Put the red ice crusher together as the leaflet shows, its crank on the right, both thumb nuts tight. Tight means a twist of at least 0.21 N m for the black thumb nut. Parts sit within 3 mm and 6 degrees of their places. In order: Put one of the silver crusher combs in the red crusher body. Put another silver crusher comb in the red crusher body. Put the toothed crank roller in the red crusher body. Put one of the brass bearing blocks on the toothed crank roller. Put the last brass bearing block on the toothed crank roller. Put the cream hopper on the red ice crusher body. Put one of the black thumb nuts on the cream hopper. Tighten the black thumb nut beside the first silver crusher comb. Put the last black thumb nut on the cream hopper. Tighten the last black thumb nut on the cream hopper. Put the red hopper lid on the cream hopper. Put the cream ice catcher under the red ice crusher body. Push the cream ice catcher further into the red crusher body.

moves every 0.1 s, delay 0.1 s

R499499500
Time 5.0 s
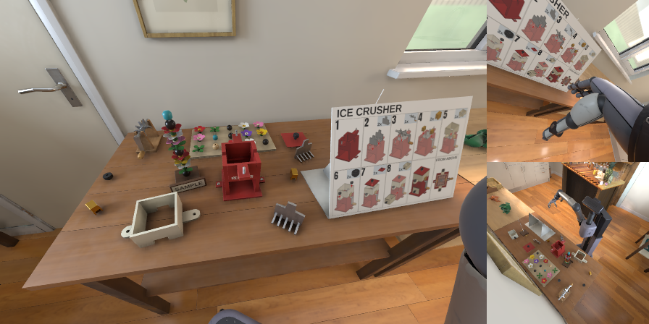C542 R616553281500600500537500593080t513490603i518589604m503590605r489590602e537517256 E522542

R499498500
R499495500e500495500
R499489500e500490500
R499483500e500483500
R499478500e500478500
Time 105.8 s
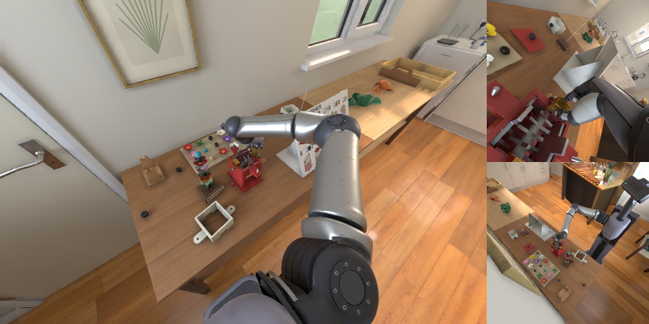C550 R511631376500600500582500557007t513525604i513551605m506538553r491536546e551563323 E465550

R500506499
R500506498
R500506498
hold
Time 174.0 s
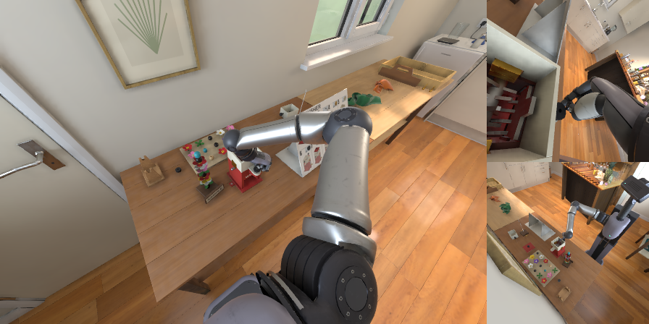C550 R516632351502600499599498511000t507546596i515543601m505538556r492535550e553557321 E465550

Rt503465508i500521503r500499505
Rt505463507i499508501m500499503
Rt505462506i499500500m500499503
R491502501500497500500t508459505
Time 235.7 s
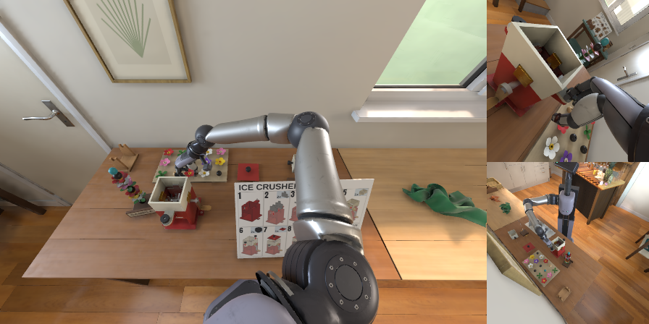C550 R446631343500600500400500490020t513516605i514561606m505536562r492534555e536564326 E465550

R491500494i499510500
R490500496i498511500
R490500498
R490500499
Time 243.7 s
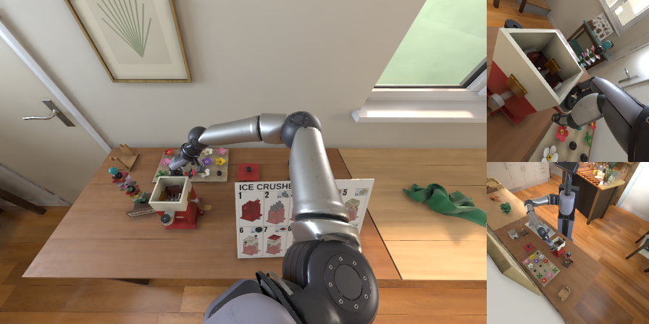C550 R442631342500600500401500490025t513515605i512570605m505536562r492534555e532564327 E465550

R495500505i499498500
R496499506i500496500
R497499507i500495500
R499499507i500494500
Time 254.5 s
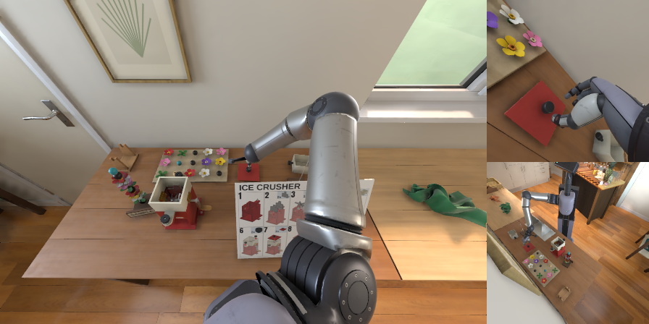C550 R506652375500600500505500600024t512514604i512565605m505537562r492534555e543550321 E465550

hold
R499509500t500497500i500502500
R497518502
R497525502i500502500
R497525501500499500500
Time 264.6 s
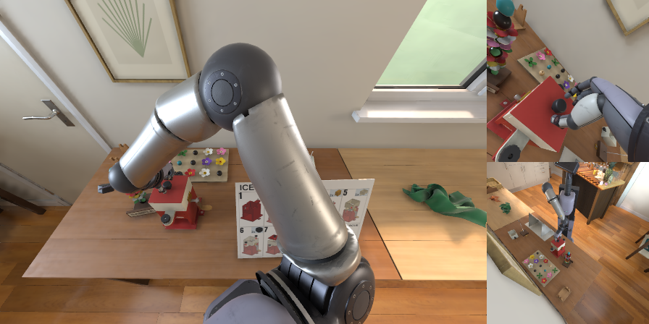C550 R438611324498600500500500600026t512512605i513566606m506536562r491534555e500523296 E465550

R500477499
R500486499
hold
hold
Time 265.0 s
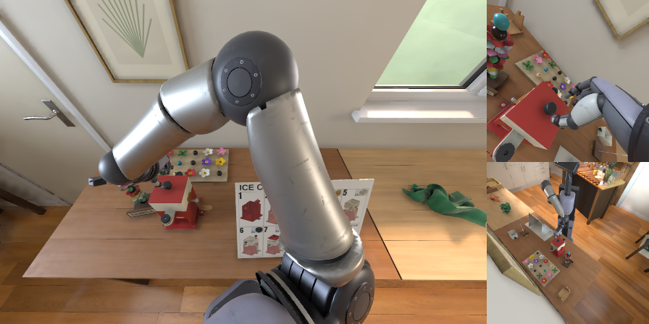C550 R438607324498600500499500600026t512512605i513566606m506536562r491534555e502521295 E465550

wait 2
Rt500498500i500502500m500500502
Rt500492501i502509501m499502516
Rt500484500i504515500m498514533
Rt500480499i506517500m499541540
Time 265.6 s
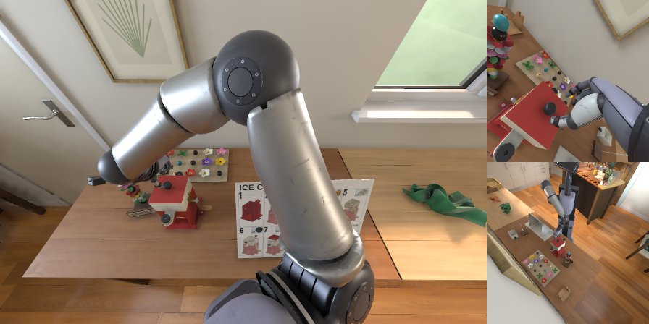C550 R438607324498600500500500600044t512502605i515577606m504541586r491534555e502521295 E465550

Rt500484498i505515498m501551528
Ri504509498m501535512
Rm501521501
hold
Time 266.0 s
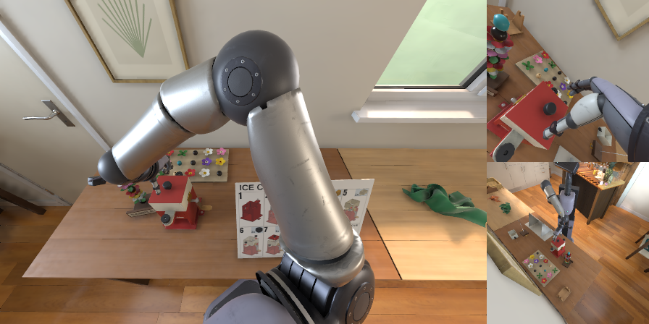C550 R438607324498600500500500600080t512490603i520588604m505584606r491534555e502521295 E465550

hold
R509501504500500499500
R521504510500501497500m500501499
R537507518500501495500
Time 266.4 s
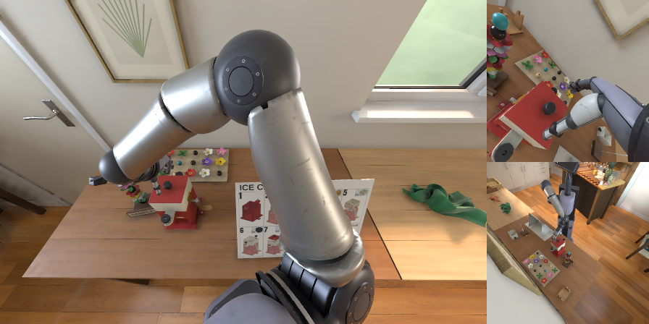C550 R442607326500600500500500600080t512489603i520589604m505590605r491534555e504521295 E465550

R550510523500502494500e527497510
R558512527500502493500e532498512
R562512529500502492500e534499512
R563513530500502492500e533499511
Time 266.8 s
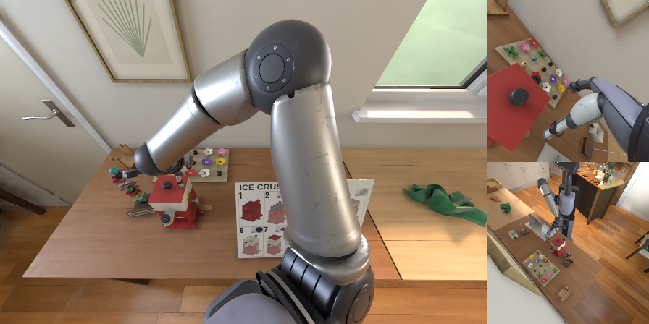C550 R458611333506600499502500600080t512489603i520589604m505590605r491534555e513520299 E465550

R563512529500502492500e533500510
R563513529500502492500e532502509
R563513529500502492500e531503508
R562513530500503492500e529505507
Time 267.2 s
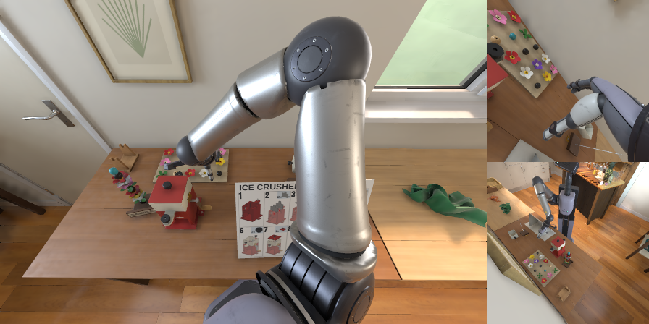C550 R479615344515599499504500600080t512489603i520589604m505590605r491534555e524520302 E465550

R563513529500503492500e528506507
R562512530500502492500e527507507
R562513529500502491500e526507507
R563513530500502491500
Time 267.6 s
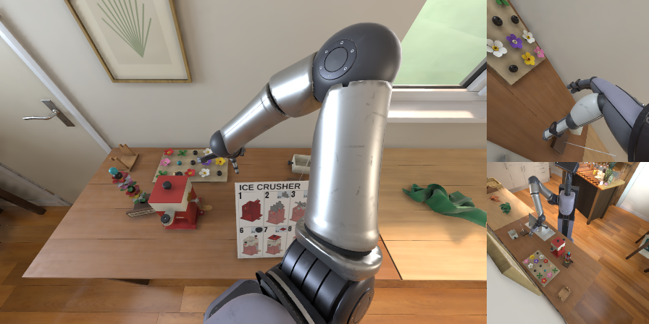C550 R500619354524597498506501600080t512489603i520589604m505590605r491534555e534522304 E465550

R563513530500502492500
R563512530500502492500
R562512529500502492500e519512507
R562512529500502492500e518514509
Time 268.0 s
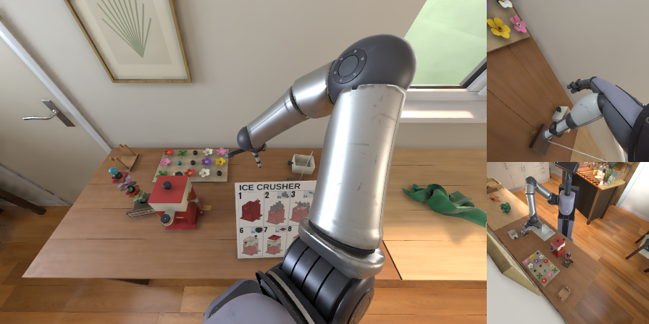C550 R523624365533594497509500600080t512489603i520589604m505590605r491534555e540525306 E465550

R562513529499503492500e517516510
R563513530499503492500e515517511
R563513530500502491500e513518512
R563514530500502492500e512521513
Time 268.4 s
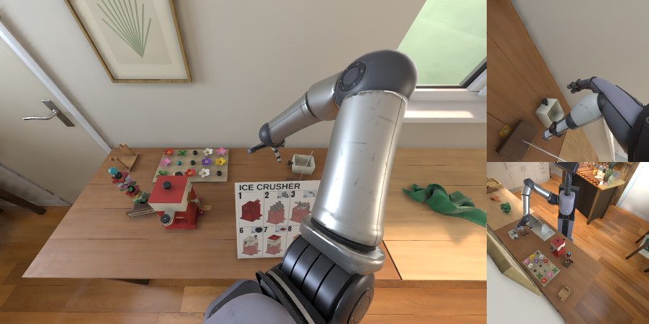C550 R542628374540591494512501599080t512489603i520589604m505590605r491534555e546530309 E465550

R562516529500502492500e512524514
R556526526500502493500
R547537522500501494500
R532544515500501495500
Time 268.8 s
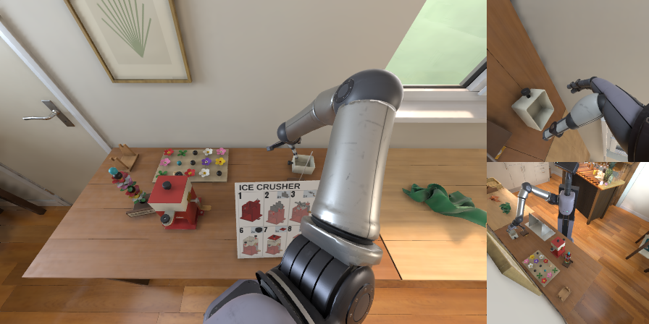C550 R563638384548587493514500599080t512489603i520589604m505590605r491534555e549540315 E465550

R518543508
R507531503
R502517500
hold
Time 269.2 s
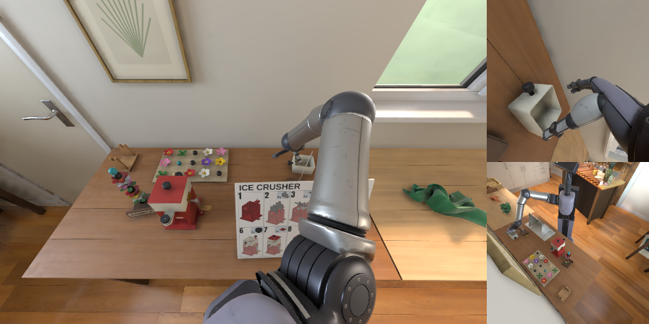C550 R566648385550586492515500599080t512489603i520589604m505590605r491534555e549549319 E465550

hold
hold
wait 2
R498499499
hold
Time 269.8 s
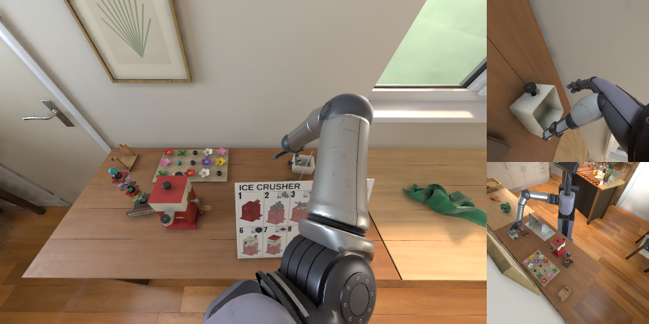C550 R566648385550587493515500599080t512489603i520589604m505590605r491534555e549550320 E465550

hold
hold
hold
R499508499
R498517499
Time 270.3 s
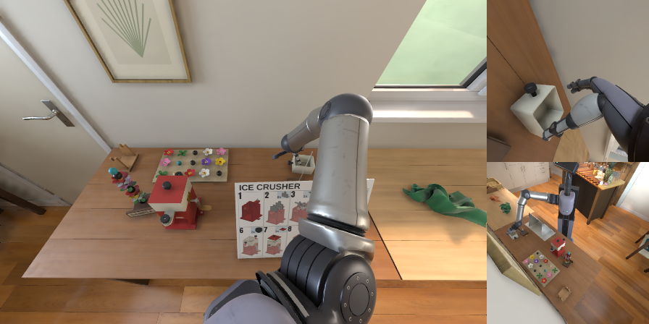C550 R565649385550587493514500599080t512489603i520589604m505590605r491534555e549550320 E465550

R498524499
R499525500
R499521499
R500516499
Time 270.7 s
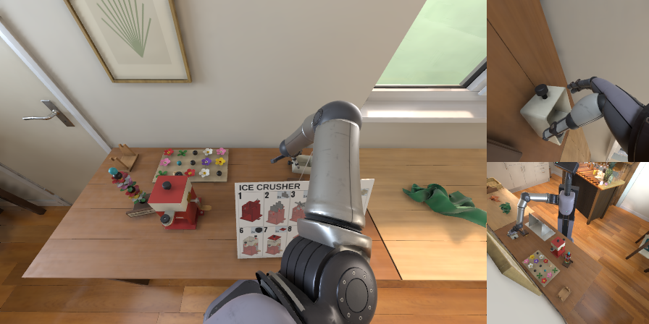C550 R565657385550586493514500599080t512489603i520589604m505590605r491534555e547556322 E465550

R500509498
R500504499
hold
hold
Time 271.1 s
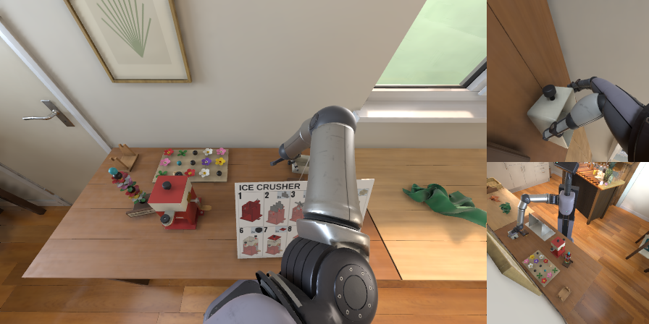C550 R565659385550587493515500599080t512489603i520589604m505590605r491534555e547558323 E465550

hold
Ri500488501m500491500
Ri500484501m500487500
Ri500498501m500487500
Rt501502501i500502501
Rt501514504i499495501m500499501r500500499
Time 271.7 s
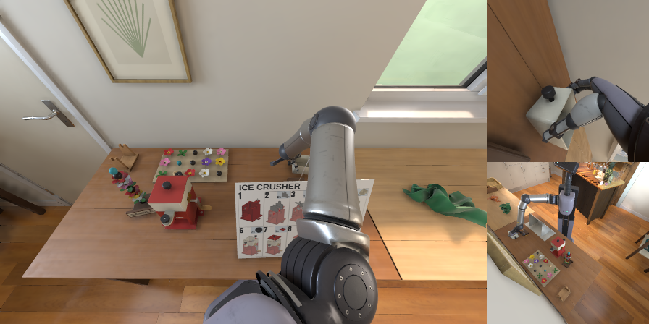C550 R565659385550587493514500599080t512487602i520584606m505580605r491534555e547558323 E465550

Rt501523505i499485501m500495501r500500498
Rt501531504i499482500m500490500
Ri499485500m500488499r500500498
R500496500i499484500m500487498r500500498
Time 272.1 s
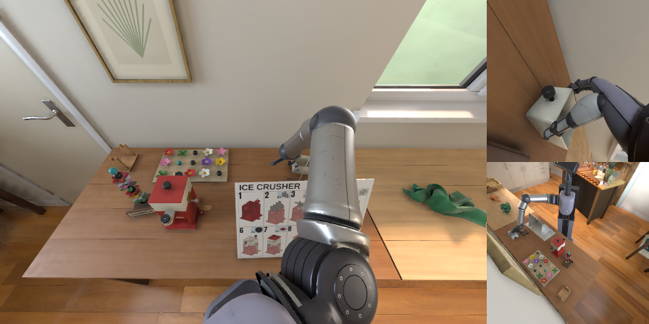C550 R565659385550587493515500599075t511493604i520580605m505581606r491534553e547558323 E465550

R499488500t502526503m500486499r500500498
R499477499i499483501r500500498
R499467499e508476490
R499463499500500500500r500500498
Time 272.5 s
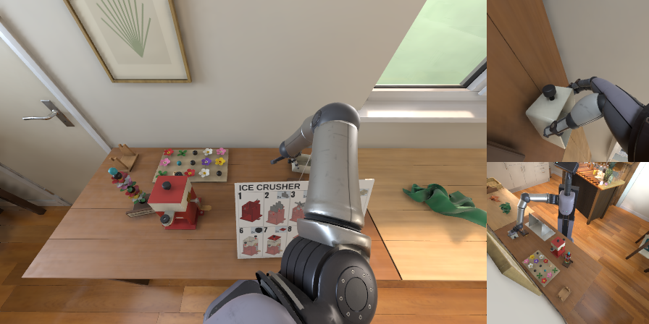C550 R565654385550587493514500599074t513493604i520580605m505580605r492534551e548554321 E465550

R500466499
R500474499
Rt500525503r500501498
hold
